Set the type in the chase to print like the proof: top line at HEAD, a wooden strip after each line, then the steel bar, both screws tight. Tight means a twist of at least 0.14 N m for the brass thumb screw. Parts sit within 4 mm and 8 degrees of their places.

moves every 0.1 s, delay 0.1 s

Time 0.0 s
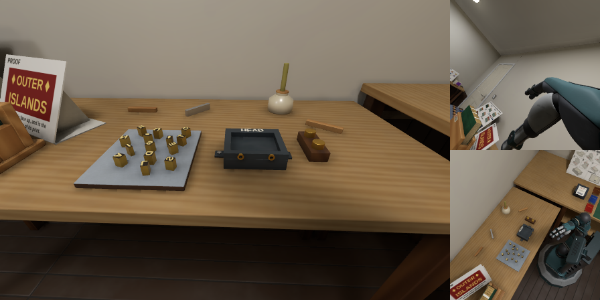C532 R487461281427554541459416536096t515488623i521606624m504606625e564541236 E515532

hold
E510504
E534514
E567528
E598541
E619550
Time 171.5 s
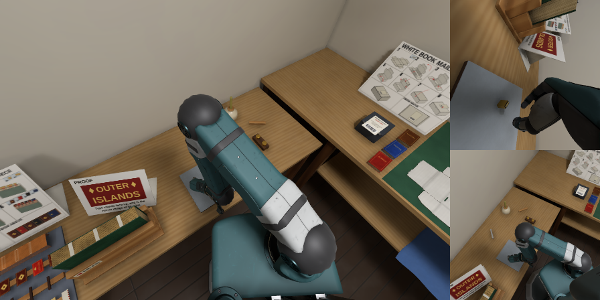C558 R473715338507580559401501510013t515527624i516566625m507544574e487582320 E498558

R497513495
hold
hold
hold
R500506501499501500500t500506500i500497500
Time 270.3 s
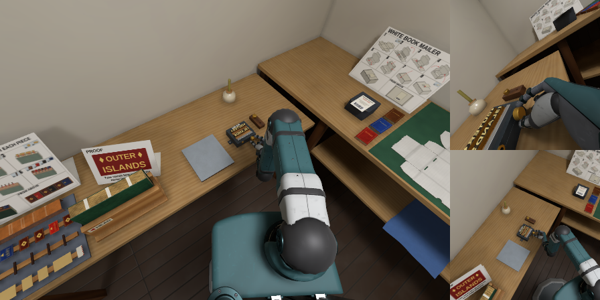C558 R539724406443525578582511556005t503532625i527559626m506545569e546622349 E498558

Rt513512496i494488494
Rt512513495i494487494
Rt512514495
Ri497485495
Rt510516496
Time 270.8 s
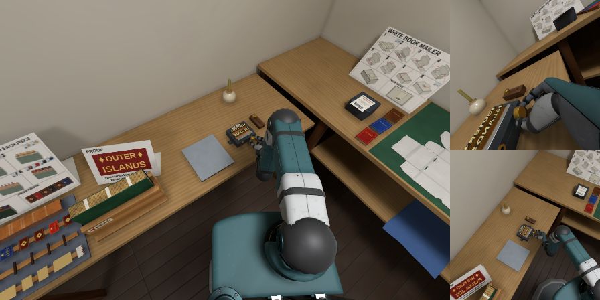C558 R539724406443525578582511556010t511529624i517564626m506545569e546622349 E498558

Rt504498500i498501499
Rt502495500i499504499
Rt500495500i500503499
Rt495497500i505501500
Rt489502500i511498500
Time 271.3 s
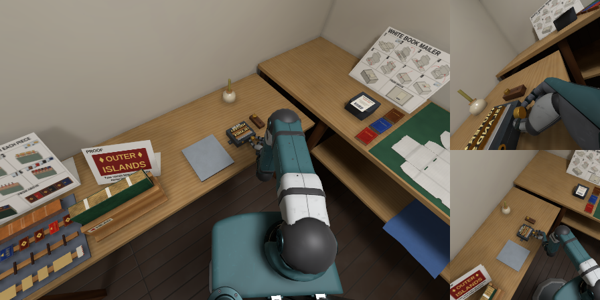C558 R539724406443525578582511556016t514525624i516567625m506545569e546622349 E498558

Rt486506500i513494500
Rt489508500i510492500
Rt498509500i503491499
Rt507512499i496488497
Rt512515498i492486495
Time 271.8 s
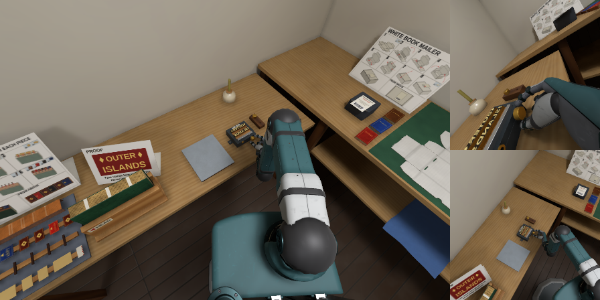C558 R539724406443525578582511556002t500534624i530557625m506545569e546622349 E498558

Rt513509499i493489496
Rt513509499
Rt513510498i494489496
Rt513511497i494489495
Rt513512497i493488495
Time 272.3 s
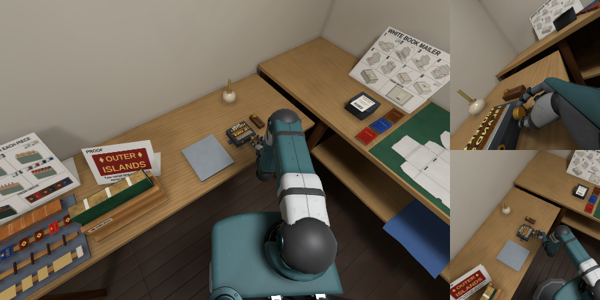C558 R539724406443525578582511556005t504532625i527559625m506545569e546622349 E498558

Rt513513496i493487495
Rt512514496
Rt512515495i496486494
Ri498485494
Rt504499500i497500499
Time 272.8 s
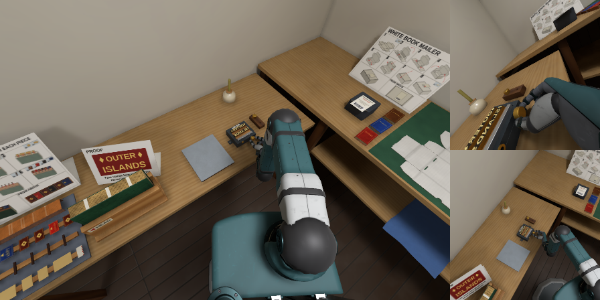C558 R539724406443525578582511556010t511529624i517564626m506545569e546622349 E498558

Rt502496500i499503499
Rt502495500i500504499
Rt498497500i503502500
Rt491500500i509499500
Rt486504500i513495500
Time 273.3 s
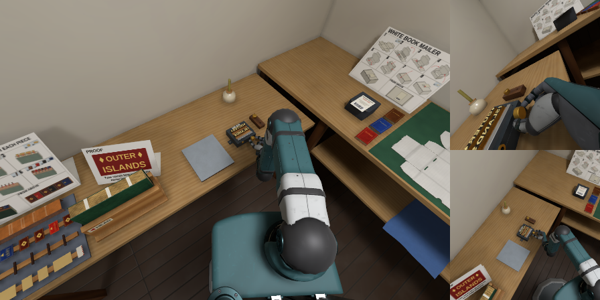C558 R539724406443525578582511556017t512524624i518568625m506545569e546622349 E498558

Rt487507500i512493500
Rt494509500i506492500
Rt504511499i498490498
Rt511514498i493486496
Rt512514498i492486495
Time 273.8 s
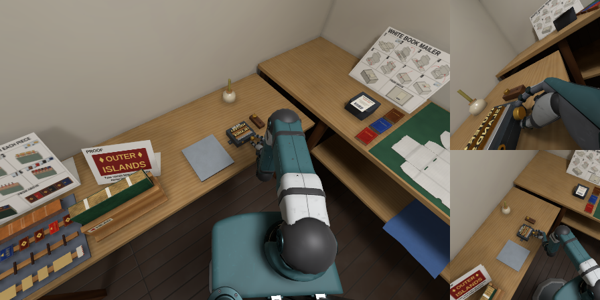C558 R539724406443525578582511556002t500534624i530558625m506545569e546622349 E498558

Rt513509499i493489496
hold
Rt514510498i494489495
Rt514511497i494489495
Rt515512497i494488495
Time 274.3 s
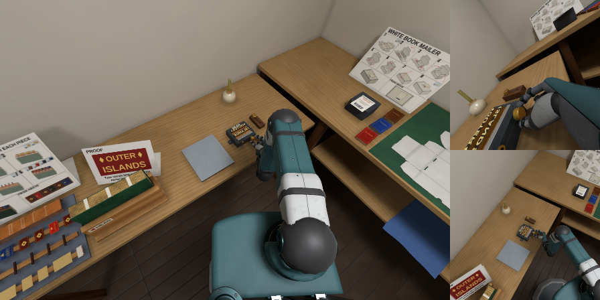C558 R539724406443525578582510556005t502532624i525559625m506545569e546622349 E498558

Rt515513496i494488495
Rt514513496
Rt514514496i497487495
hold
Rt508496501i497503500
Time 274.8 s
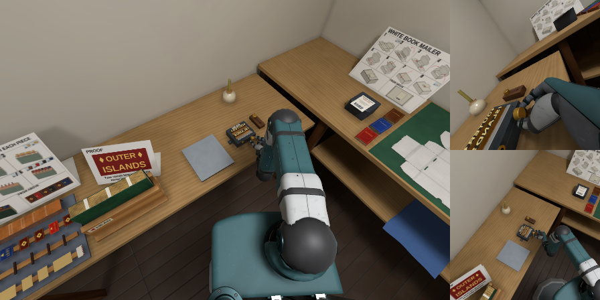C558 R539724406443525578582510556009t507530624i518562625m506545569e546622349 E498558

Rt507494500i498506500
Rt504495500i500505500
Rt495499500i506502500
Rt489503500i512497500
Rt486507500i513494500
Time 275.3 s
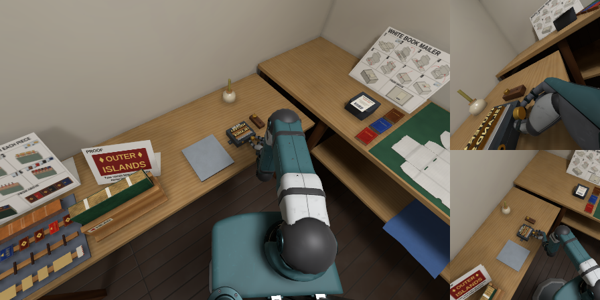C558 R539724406443525578582511556017t509524624i520567626m506545569e546622349 E498558

Rt491508500i509492500
Rt500510500i501491499
Rt508513499i494487497
Rt512514498i492485495
Rt513509499i493489496
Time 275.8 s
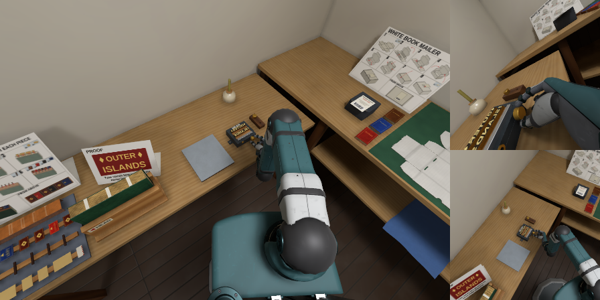C558 R539724406443525578582511556002t501534625i529558626m506545569e546622349 E498558

Rt513509499
Rt514510498i494489495
Rt513510497i494489495
Rt514511496i494488494
Rt515512496i494488494
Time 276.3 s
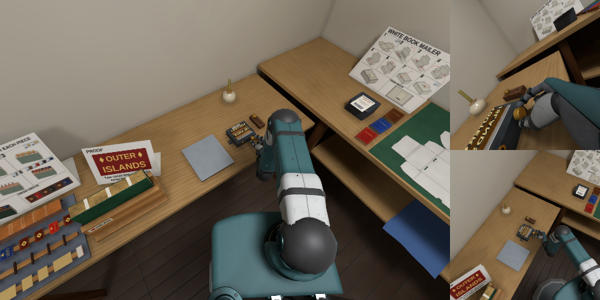C558 R539724406443525578582510556006t503532624i524559625m506545569e546622349 E498558

Ri494488495
hold
Rt515515496
Rt509498501i497503500
Rt508494500i498506500
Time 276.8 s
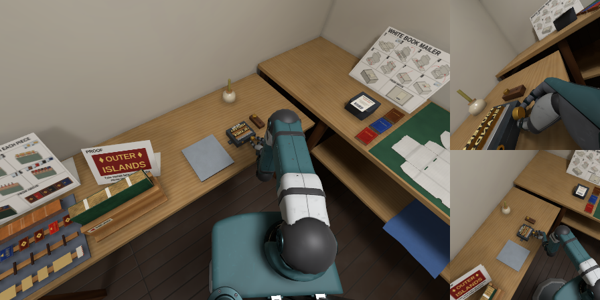C558 R539724406443525578582510556009t507530624i517562625m506545569e546623348 E498558

Ri499506500
Rt499498500i504503500
Rt490501500i510499500
Rt486505500i514494500
Rt488507500i512493500
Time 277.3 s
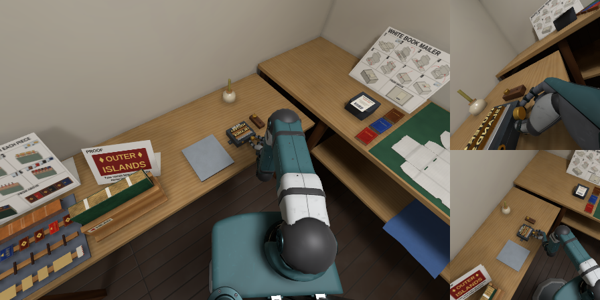C558 R539724406443525578582511556016t507525624i523567625m506545569e546622349 E498558

Rt496509500i504492499
Rt505512500i496489498
Rt511515499i492485496
Rt513509499i493488496
Rt513509499i494489496
Rt514509498
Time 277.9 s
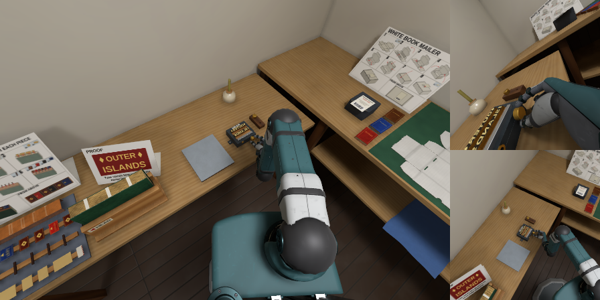C558 R539724406443525578582511556002t501534625i528558625m506545569e546622349 E498558

Rt514510498i494489495
Rt515511497i493489494
Rt516512497
Rt516512496i494488495
Rt517513496
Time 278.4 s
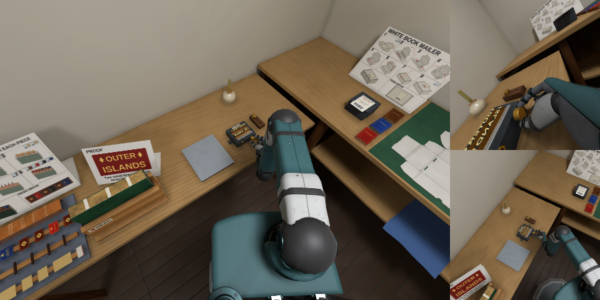C558 R539724406443525578582510556005t501532623i523559625m506545569e546623349 E498558

Ri496488496
Rt512513497
Rt511507499i499493498
Rt509496501i499503500
Rt509492501i499507500
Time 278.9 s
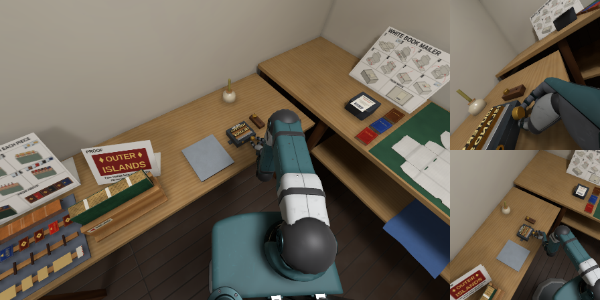C558 R539725406443525578582510556008t505531623i516562625m506545569e546623348 E498558

hold
hold
hold
Rt501500500
Rt500501500
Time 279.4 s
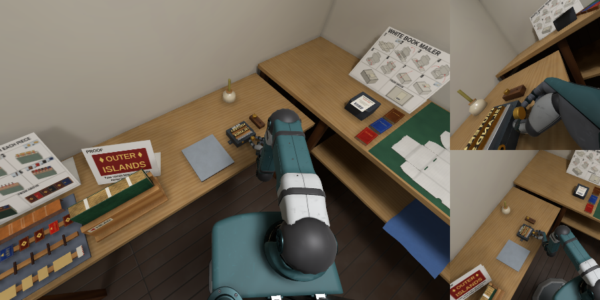C558 R539724406443525578582511556018t514524624i515568625m506545569e546622349 E498558

Rt501501500i500501500m500499503
Rm500499504
Rt501498500i500503500m500499504
Rm500500502
R500500499i500502500m500500501
R504497494500501500500
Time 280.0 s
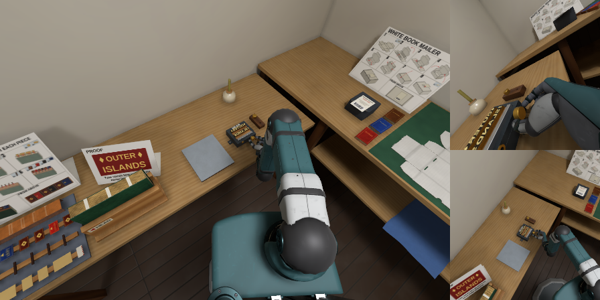C558 R539724406443525578582511556020t515523624i515571625m506544574e546622349 E498558

R508493488500502500500
R508484488500502500500
R506475491
R503473499498499495500
R501477509495497488500
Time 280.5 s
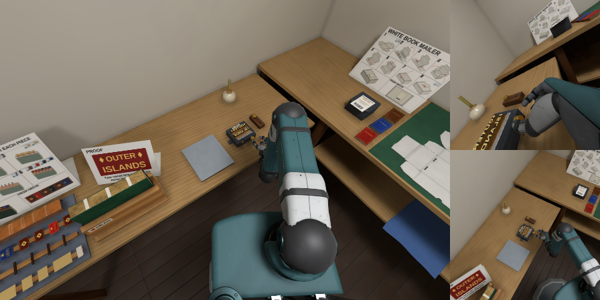C558 R543716401445527579583510554020t515522624i515572625m506544574e548616349 E498558

R499484523491492478500
R499490535486487466500
R498492541483482461500
R498493542482479460500
R498494542483476461500
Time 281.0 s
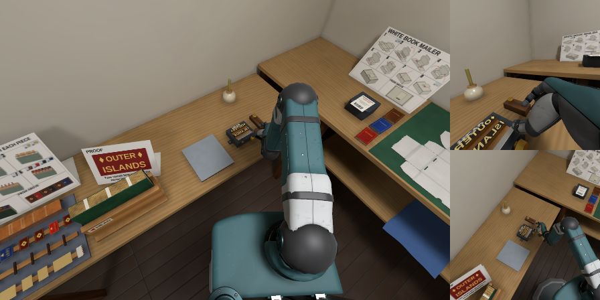C558 R543710417457570557566482573021t515522624i515572625m506544574e548596347 E498558

R498495542484474462500
R497497542484471463500
R497499542484469465500
R497502540484468467500
R497506538485467469500
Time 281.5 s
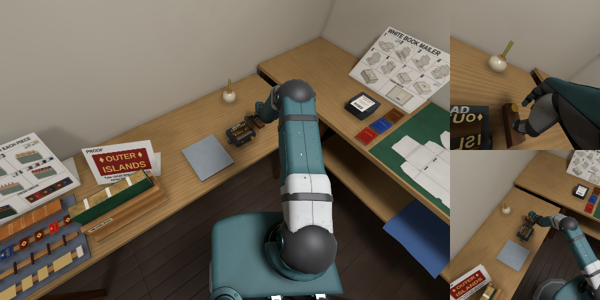C558 R543710439500598518503482598021t515522624i515572625m506544574e545593346 E498558

R498513528489474478500
R499520515495486488500
R500517505499494495500
R500507501
hold
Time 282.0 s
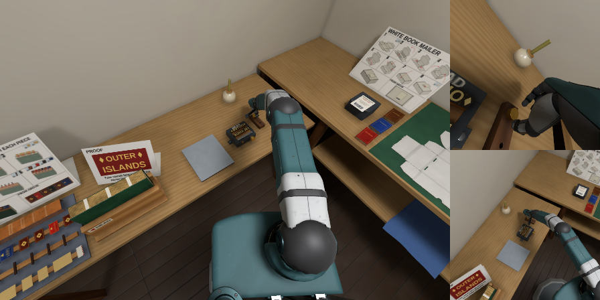C558 R543717449525597508468500595021t515522624i515572625m506544574e543611349 E498558

hold
R499507499
R499512498
R500511499
R500508500
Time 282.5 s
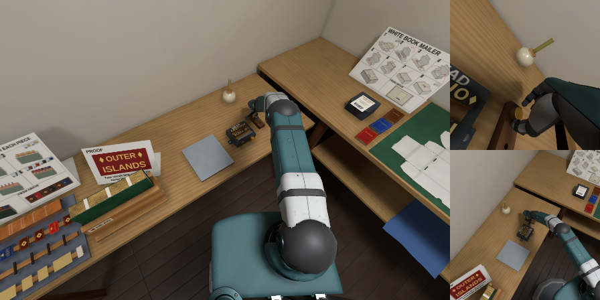C558 R543721448524597509468499595021t515522624i515572625m506544574e543614349 E498558

R500504500
hold
hold
Rt500504500i500496500
hold
Rt500504500i500496500
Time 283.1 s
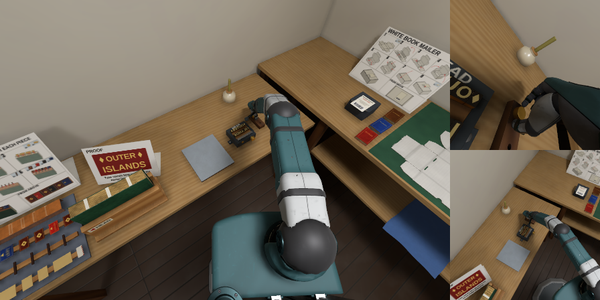C558 R543722448524597509468499595018t515524624i515570625m506544574e543615349 E498558

Rt500504500i500496500
Ri500496500
Rt500503500i500495500
Rt500501500i500499500
Rt500504499i500495499m500500499
Rt500508498i501492498m500500497
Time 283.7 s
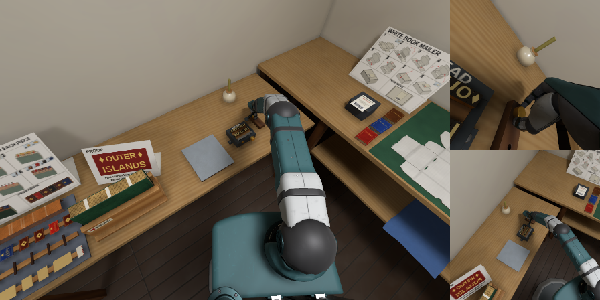C558 R543722448524597509468499595012t515527624i515566626m506544574e543615349 E498558

hold
Rt500509498i501491497m500500497
Rm500500497
Rt501509498m500500497
Ri501492498m500500497
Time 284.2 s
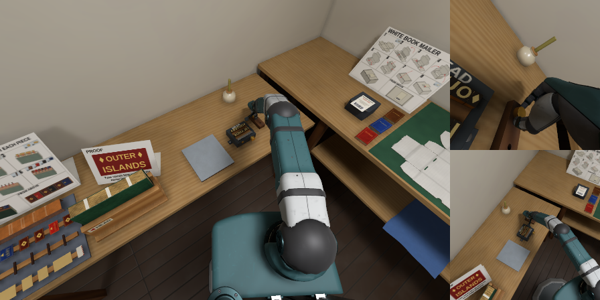C558 R543722448524597509468499595011t515528624i515564625m507544569e543615349 E498558

hold
Rm500500497
hold
Rm500500497
hold
R500497500
R500494500m500501498
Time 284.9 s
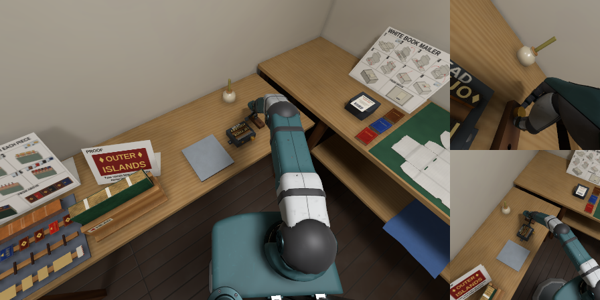C558 R543722448524597509468499595011t515529624i515564625m507544564e543615349 E498558

R500490500
R500488500
R500486500
R500484499
R499479497500502502500
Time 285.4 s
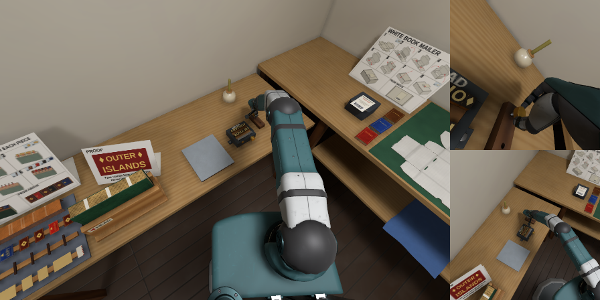C558 R543716448524597509468499595011t515529624i515564625m507545562e543608349 E498558

R498476493501506505500
R496480480505517514500
R494487466508527524500
R493494459509531529500
R494499457509531532500
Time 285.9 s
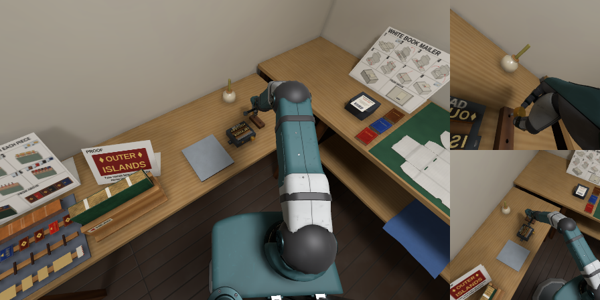C558 R539706438501599514500486599011t515529624i515564625m507545562e543589345 E498558

R494502457509530533500
R494503457510528534500
R494504456510527535500
R494505456509525536500
R494506456509523537500
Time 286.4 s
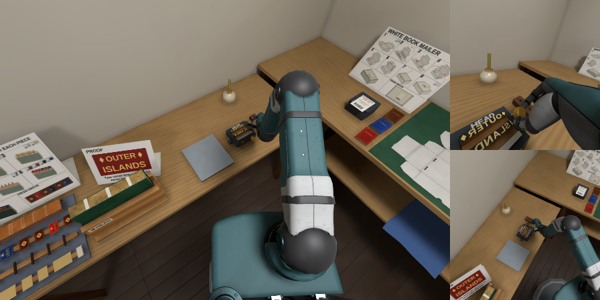C558 R535706417459582540555487582011t515529624i515564625m507545562e543585344 E498558

R494507457510521537500
R494514460509518536500
R495523464508515533500
R496531474506510525500
R497535484503506516500
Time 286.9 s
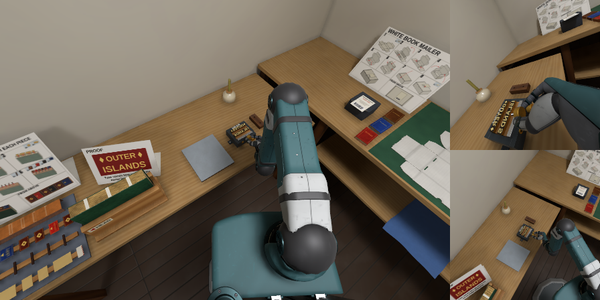C558 R532710396439537570579524557011t515529624i515564625m507545562e541599348 E498558

R499531492502503508500
R500524497501501503500
R498513501499500502500
R496504505498500502500
hold
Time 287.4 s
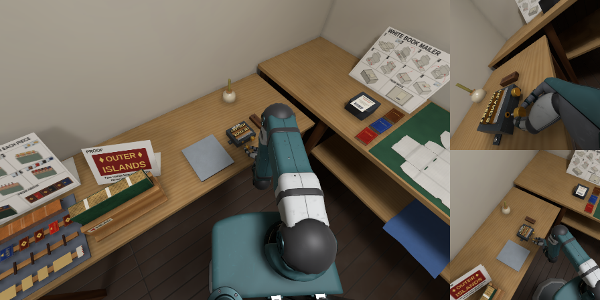C558 R530724391438524575577535553011t515529624i515565625m507545562e540617349 E498558

hold
hold
R500499502
R499498504
R499499503500500501500
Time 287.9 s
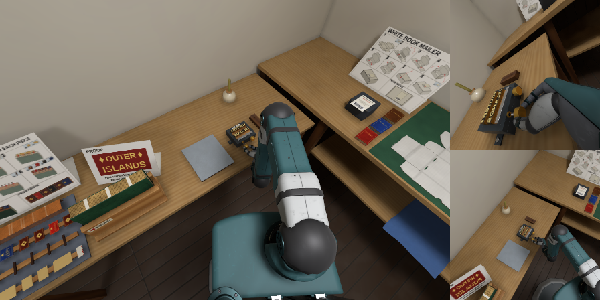C558 R530724393438524574577536553011t515529624i515565625m507545562e539616349 E498558

R499500502
R499500502499500501500t500509498
R499499502
R499500502
R499500502
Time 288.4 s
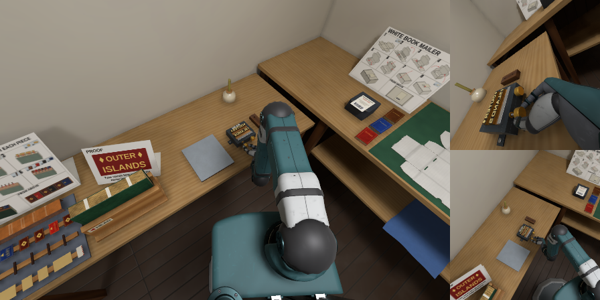C558 R529724395437524574576538552011t514529624i515565625m507545562e539615349 E498558

R499500501499500501500
hold
R500500500500500500500
hold
Rt501510497i502490497m500500501
R499499502t501515496i502485496
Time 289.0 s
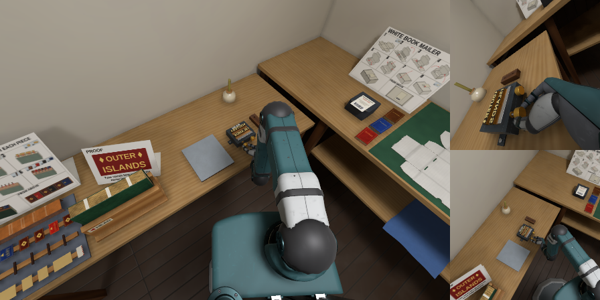C558 R529724395437524574576539552011t514529624i515565625m507545562e538615349 E498558

R498499504499500501500
R497500504499500502500i503484495
R497500504499500502500t502515496i503484495
R498500503
R499500502
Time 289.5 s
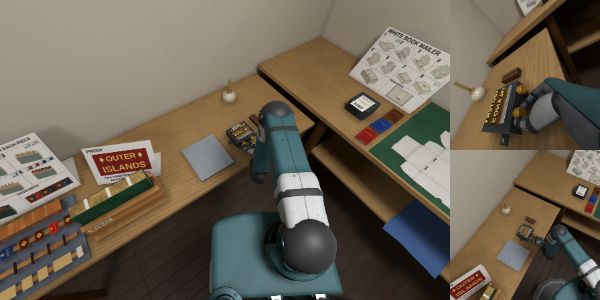C558 R527724397437524574575541551010t514529624i516564625m507545563e538614349 E498558

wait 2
Rt501511497i501490497m500500501
Rt500498500i500502500m500500502
Rt499495500i501505500m500500503
Rt495497500i505503500
Rt489501500i510499500m500500502
Rt486506500i513494500m500500502
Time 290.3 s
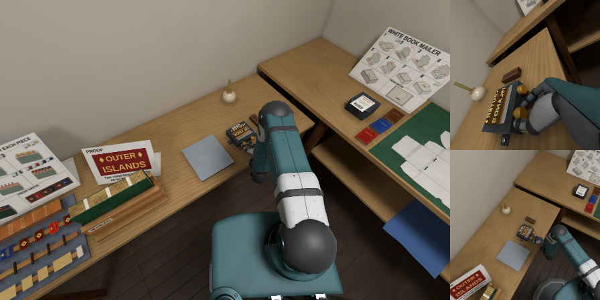C558 R527724397437524574575541551016t512525624i518568625m507545566e538614349 E498558

Rt488508500i511493500
Rt497509500i504492499
Rt506512499i496489498m500500501
Rt511513498i492486496
Rt513509499i493490497m500500501
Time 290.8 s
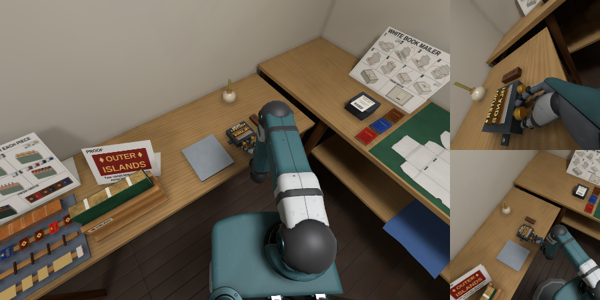C558 R527724397437524574575541551002t499534624i530557625m507545568e537614349 E498558

hold
Rt513509499i495491496m500500501
Rt512510498i494491496
Rt513511496i494490495
Rt513512496i494489495
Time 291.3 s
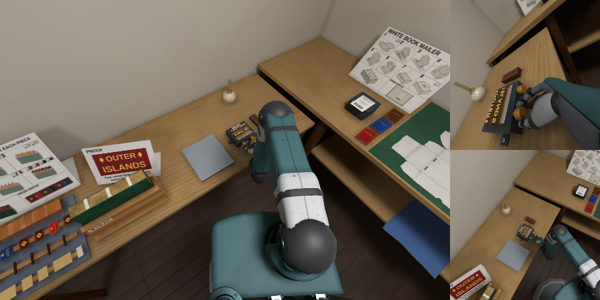C558 R527724397437524574575541551006t504532625i526560626m507545569e538614349 E498558

Rt513513496i495488495
Rt512514496i495487495
hold
Rt505499500i496500500
Rt504496500i499502500
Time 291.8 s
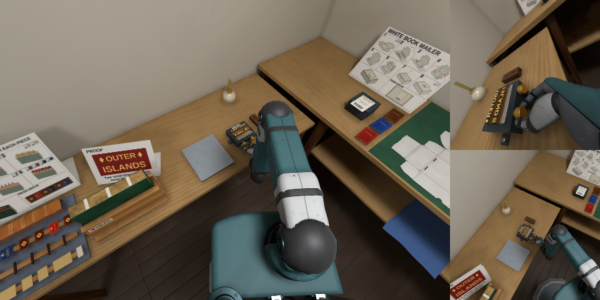C558 R527724397437523574575541552010t512530624i516565626m507545569e537614349 E498558

Rt503495500i499504500
Rt498497500i502502499
Rt491500500i509500500
Rt486505500i514496500
Rt486508500i514493500
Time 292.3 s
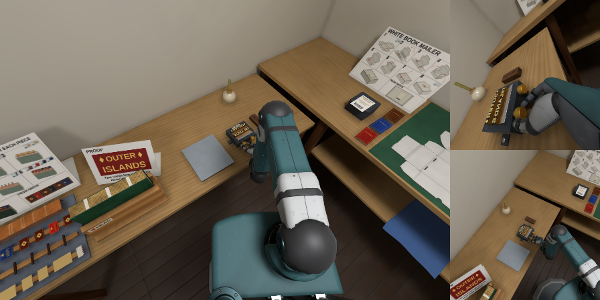C558 R527724397437524574575541551016t512525624i519568626m507545569e537614349 E498558

Rt492509500i507492499
Rt502510499i499490498
Rt509513499i493487497
Rt511513498i492487496
Rt512508499i494491497
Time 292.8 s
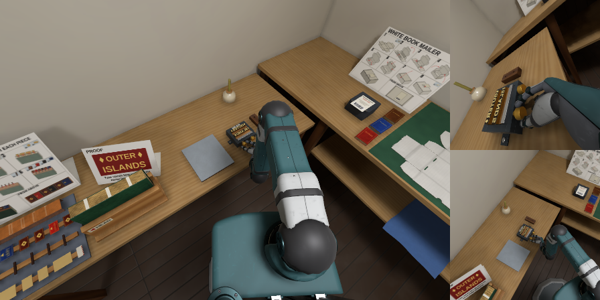C558 R527724397437524574575541551001t501535625i529557625m507545569e538614349 E498558

Rt512508499
Rt512509498i494491496
Rt513511497
Rt513512496i493490495
Rt513513496i494489495
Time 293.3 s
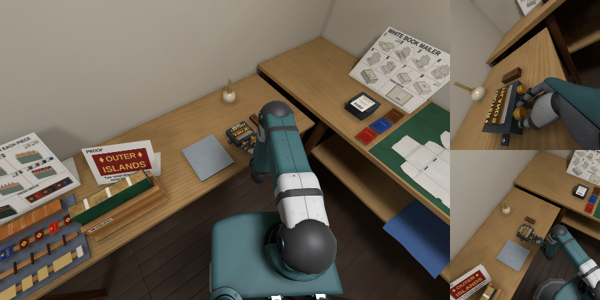C558 R527724397437523574575541551006t505531625i525560626m507545569e537614349 E498558

Rt512513495i495488495
Ri497487495
hold
Rt503497500i498501499
Rt502495500i499504499
